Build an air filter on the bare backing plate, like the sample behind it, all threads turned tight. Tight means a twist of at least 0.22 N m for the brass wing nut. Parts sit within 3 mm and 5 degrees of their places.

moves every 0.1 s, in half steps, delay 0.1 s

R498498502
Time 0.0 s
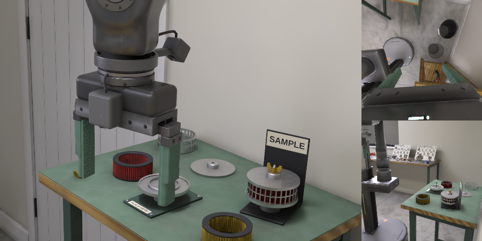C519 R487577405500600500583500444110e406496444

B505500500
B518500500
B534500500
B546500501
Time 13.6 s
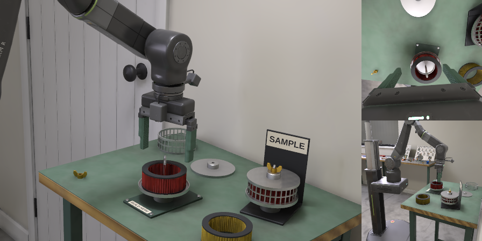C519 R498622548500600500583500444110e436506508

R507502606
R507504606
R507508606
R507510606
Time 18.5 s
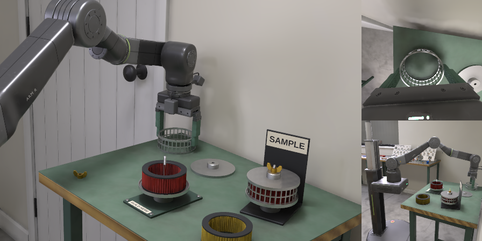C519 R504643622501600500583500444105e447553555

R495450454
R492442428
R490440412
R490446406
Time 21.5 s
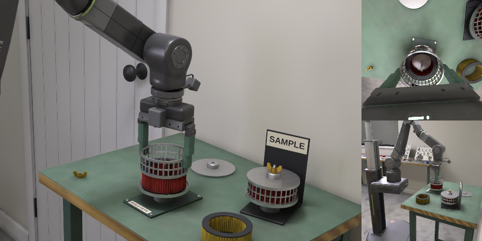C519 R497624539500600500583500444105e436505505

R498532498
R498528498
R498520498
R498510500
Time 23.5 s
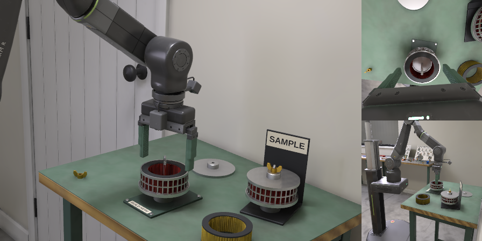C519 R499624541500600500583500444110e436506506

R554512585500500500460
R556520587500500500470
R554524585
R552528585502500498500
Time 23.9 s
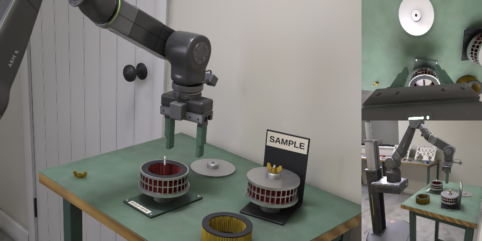C519 R510625558500600499583500444070e445515517

R552532585
R552536581
R546536571
R537534557
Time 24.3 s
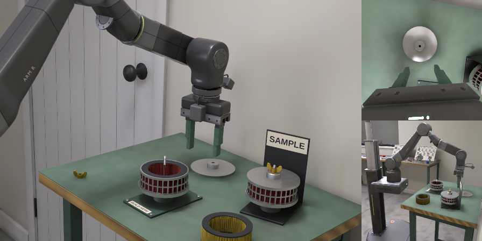C519 R521632577500600500583500444053e454530530

R521530537
R510526518
R504516506
R500508500
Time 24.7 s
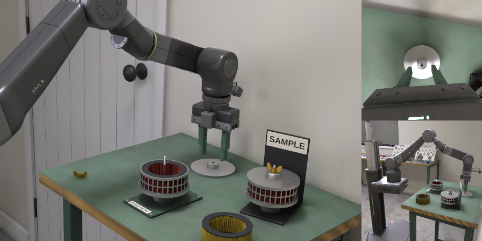C519 R527640586500600500583500444050e459540537

hold
hold
hold
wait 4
R500510500500500500493
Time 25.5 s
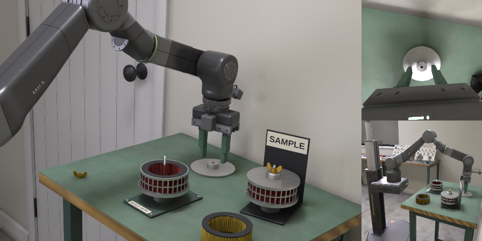C519 R527641586500600500583500444050e460541537

R500520500
R500522500
R498514498
R498508498
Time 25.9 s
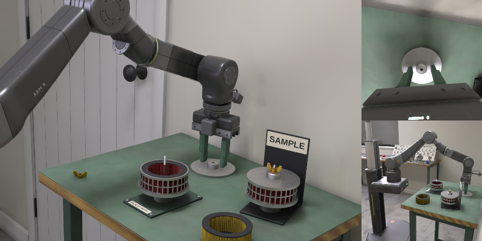C519 R528644587500600500583500444043e460543538

hold
hold
R498498500500500500460
R498498500500500500460
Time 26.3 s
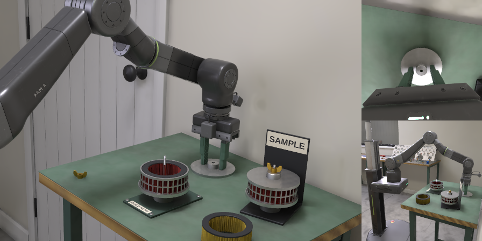C519 R528646586500600500583500444043e461543538

R498498498500500500490
R498498498500500500490
R498498498500500500490
R498498500
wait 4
R496482496
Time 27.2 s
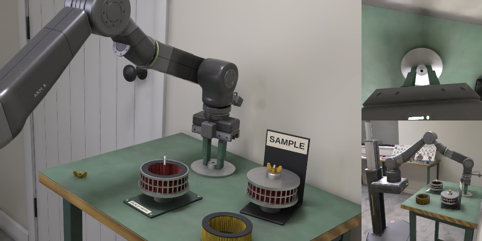C519 R527646586500600500583500444028e461543538

R492464492
R481442474
R469430453
R459428439
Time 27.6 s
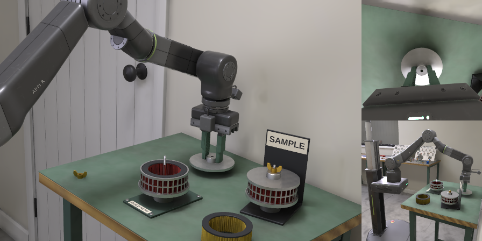C519 R526639584500600500583500444028e458538536

R456436433
R452442429
R452446425
R450448423
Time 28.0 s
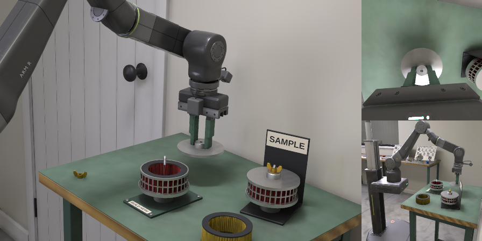C519 R517625570500600500583500444028e449521524

R448452423
R446460421
R448466421
R454478429
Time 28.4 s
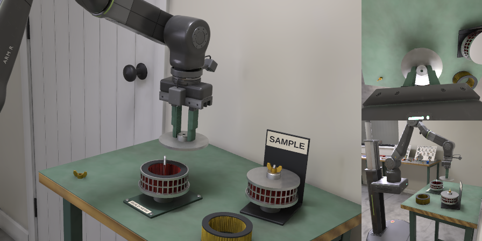C519 R506615553500600500583500444028e439509510

R461492443
R473506461
R485512478
R494512490
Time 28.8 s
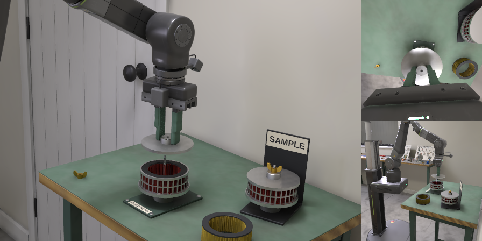C519 R498613541500600500583500444028e432503502

R498506496
hold
hold
hold
R498510500
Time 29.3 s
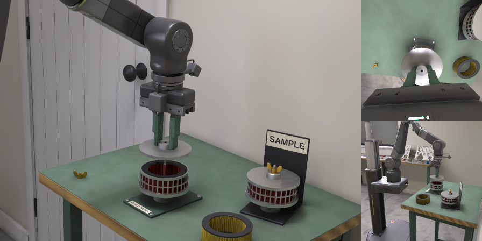C519 R497615539500600500583500444028e432503502

R498522500
R498530498
R498530498
R498530498
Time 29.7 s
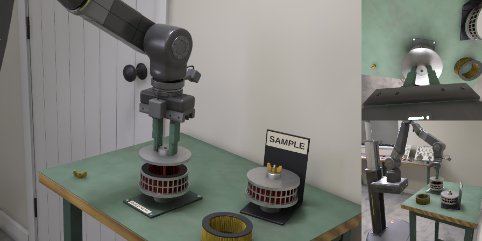C519 R497620539500600500583500444028e434504503

R498530500
R498524500
R498516500
hold
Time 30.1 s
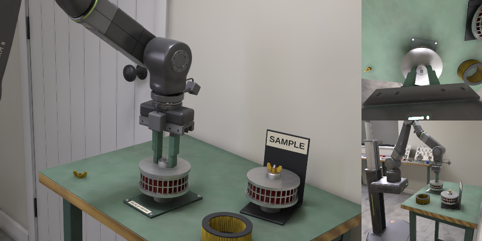C519 R497626540500600500583500444028e437506506

R498500498
hold
hold
R498500498500500500515
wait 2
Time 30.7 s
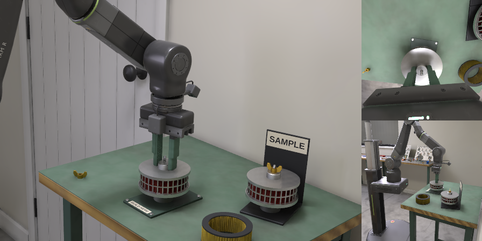C519 R497627539500600500583500444028e437506506

hold
hold
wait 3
R498480500
R498458500500502500500
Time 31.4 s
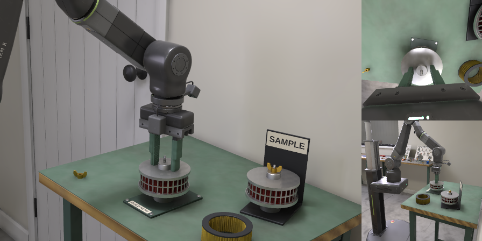C519 R497627539500600500583500444043e437506506

R494430500500514500500
R488412504500526500490
R470412513500534500500
R451428525500538500500
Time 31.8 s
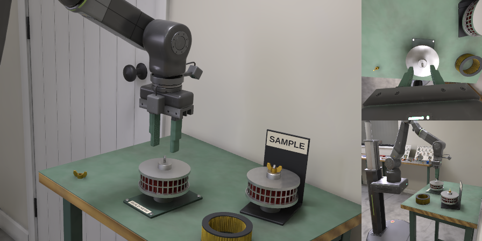C519 R496614540500600500577500436043e431502501

R431460534500538500500
R419494540500536500500
R417522542500536500500
R421538540500538500500
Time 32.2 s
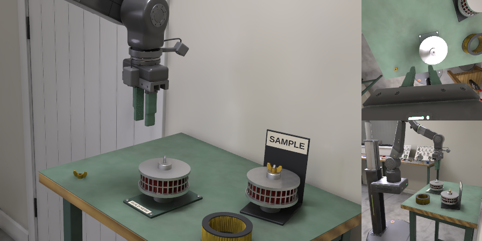C519 R483605547500600500556500417033e420499498

R425548538500538500500
R427554536502538500500
R431560536502538500500
R433562534502536502500
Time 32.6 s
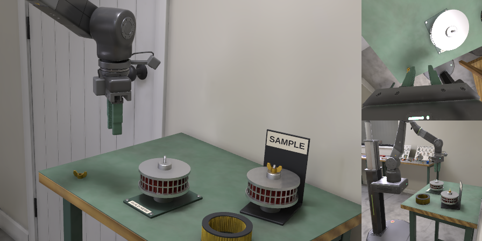C519 R466615555501600500530499405033e416499502

R437566533500536502500
R441568529500538500500
R447566525502534500500
R456560519502530500500
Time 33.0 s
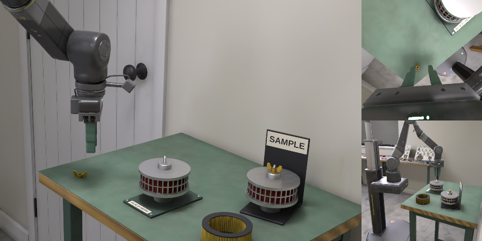C519 R453629563501600499503499400033e415503513

R472546513502522500500
R486532506500514500500
R496518502
R500510498
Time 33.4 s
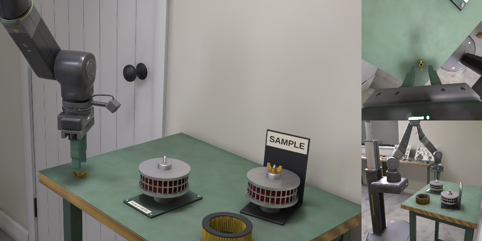C519 R446640566501600500486500401033e414507521

R500504498
hold
hold
hold
hold
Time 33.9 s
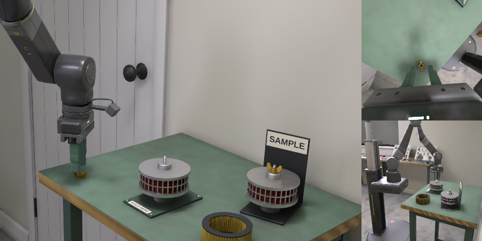C519 R446642566501600499485500401033e415507523

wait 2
R502504500502504500494
R504512500502508500500
R504518498
R502522498
R500518498
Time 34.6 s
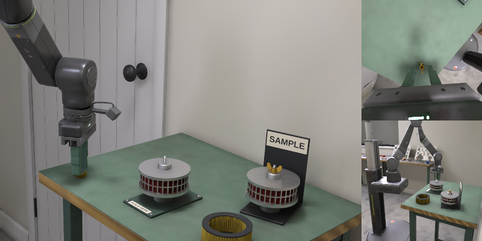C519 R447644566500600500482500402027e416509524

R498512498
hold
hold
R500500498500500500472
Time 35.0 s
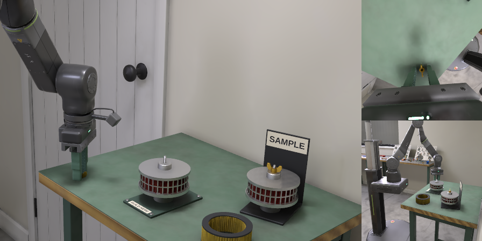C519 R447647566500600500482500402027e417510527

hold
hold
hold
hold
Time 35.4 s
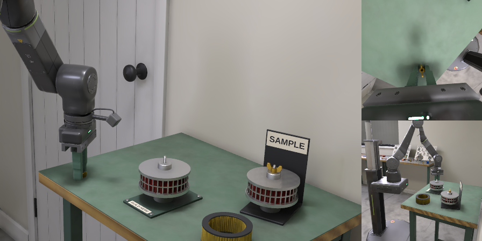C519 R447647566500600500482500402013e417510527

hold
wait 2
R502484496500498500500
R510468492500496500500
R532452481500492500500
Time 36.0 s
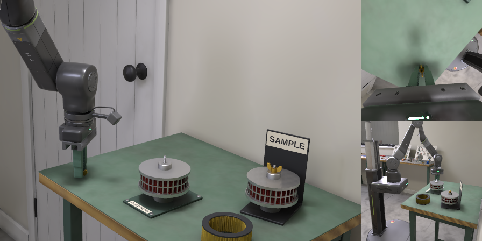C519 R447645566500600500483500401013e417510526

R555444469500488500500
R567442460500486500500
R573446456500484500500
R575448456500484500500
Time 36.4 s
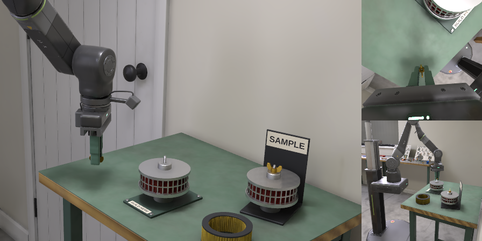C519 R459634560500600501492501400013e419505516

R577452458500484500500
R577454456498484498500
R579456456498484498500
R579458456500484500500
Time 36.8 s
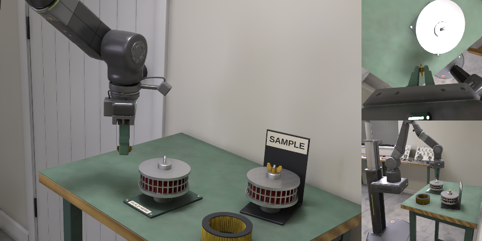C519 R476623550500600500504500400013e424502507

R577464456500486500500
R567474462500488498500
R555482469500488498500
R539492477498492500500
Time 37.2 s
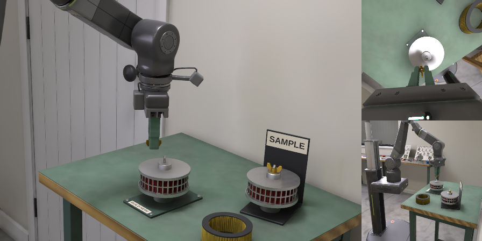C519 R492617542500600501515501401013e429502502

R524500485498496500500
R510504492
R502504498500498498500
hold
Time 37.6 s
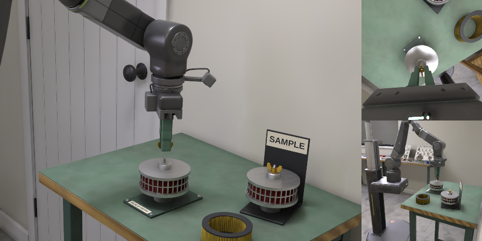C519 R497617539500600500518500402013e432503502

hold
R498500498
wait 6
R498500500
R498506500
R498510500
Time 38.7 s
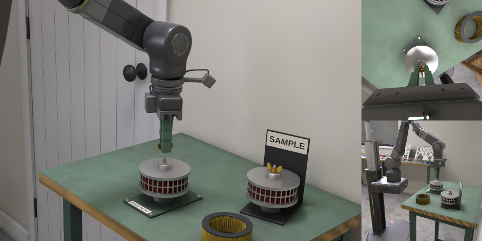C519 R497617539500600500518500402013e433503502

R500510498
R498508498502500500500
R498508498
R498510498
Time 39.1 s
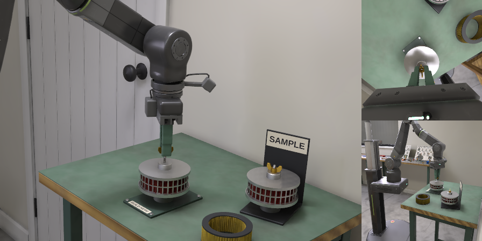C519 R497620539500600500519500402013e434504503

R498510500
R498510500
R498510500
R498508498
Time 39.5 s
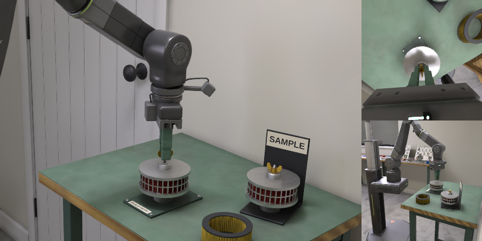C519 R497622539500600500518500402013e435505504

R498506498
R498502498500500500500
hold
hold
R498500498500544500500
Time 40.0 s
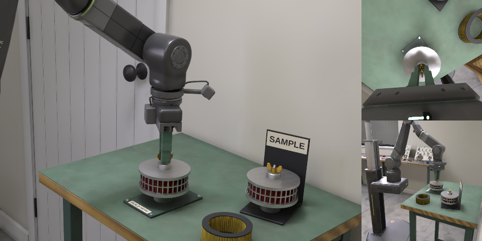C519 R497623539500600500518500402013e435505505

R498500498500590500500
R498500498500606500500
R498500498500606500500
R498500498500608500500
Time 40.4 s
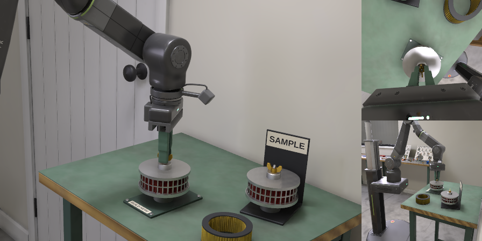C519 R497623539500600500467500406013e435505505

R498500498500608500500
R498500498500608500500
R498500498500606500500
R498500498500606500500
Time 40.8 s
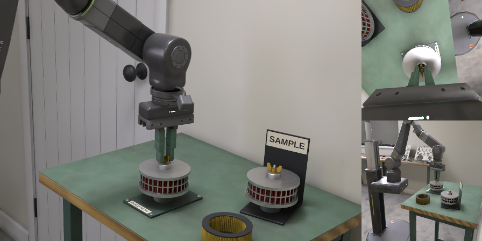C519 R497623539500600500409500458013e435505505

R498500498500600500529
R498500498500564500500
hold
hold
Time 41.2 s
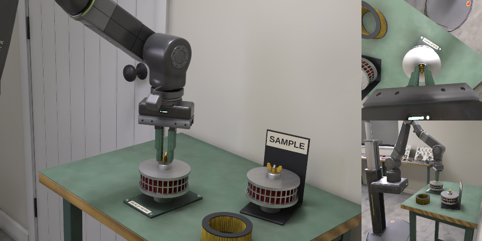C519 R497623539500600500403500523014e435505505

R498498500502500500500
hold
R498498498500500500500
R490498500
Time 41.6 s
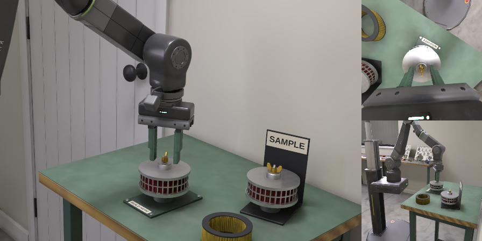C519 R497624539500600501403500525042e435505505

R482496500500498500500
R476496485500484500500
R475498469500472500500
R475500471500466500500
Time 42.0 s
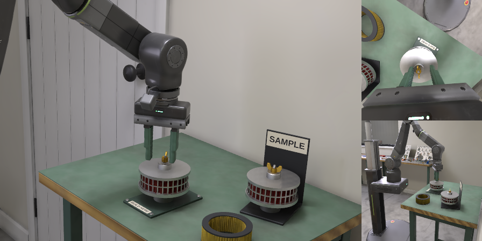C519 R494623538500600500402500520042e433504504

R470500481500464500500
R472500499500464500500
R474498513500464500500
R483498526500464500500
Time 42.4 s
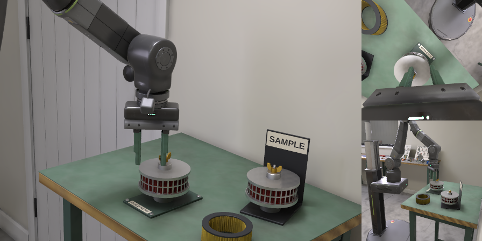C519 R489623534500600500400500494042e430502501

R493498530500464500500
R505500530500464500500
R516500520500466500500
R526498505502466500500
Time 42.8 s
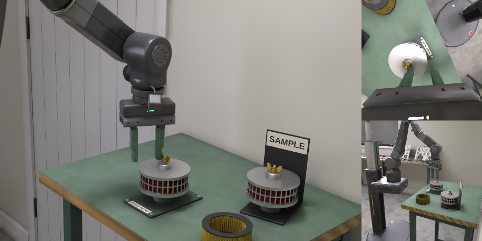C519 R488623540500600500405500468041e430503503

R532498491502464500500
R535500477500464500500
R533500465500464500500
R525500457500466498500
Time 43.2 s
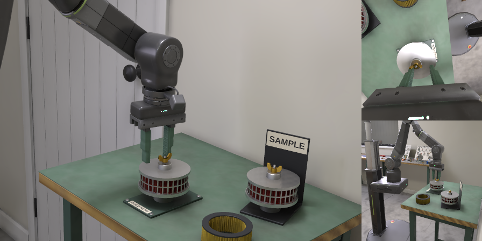C519 R494623539500600500417500444041e433504504

R513498456500466498500
R495498466500464500500
R483498474500464500500
R472500485498466500500
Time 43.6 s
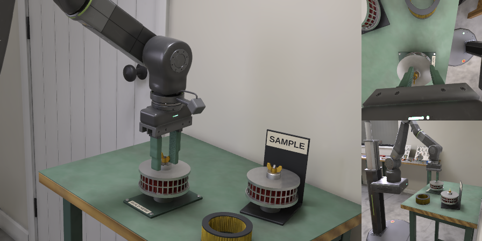C519 R497624531500600501435501424042e434503501

R468500499498466500500
R470500513500464500500
R475498521500464500500
R489498526500464500500
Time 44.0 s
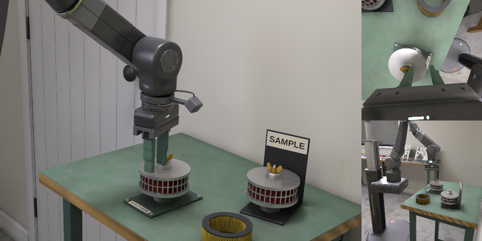C519 R492624531500600500457500410042e431502500

R505500526500464500500
R522500521500466500500
R536500517502466500500
R544500507502464500500
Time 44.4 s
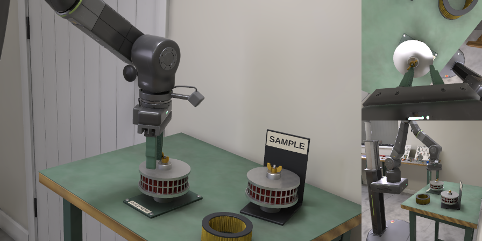C519 R492624535500600500483500401041e432503502

R548500495500464500500
R542498485500466500500
R531498477500466500500
R513498472500464498500
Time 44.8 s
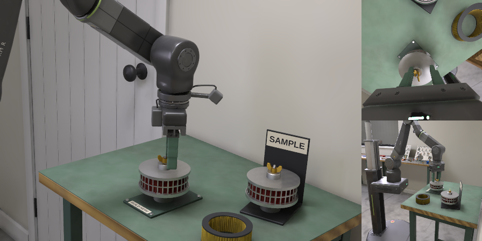C519 R502624535499600500510500400042e438506504

R499498472500468498500
R494498482500480500500
R496500492
R498500498
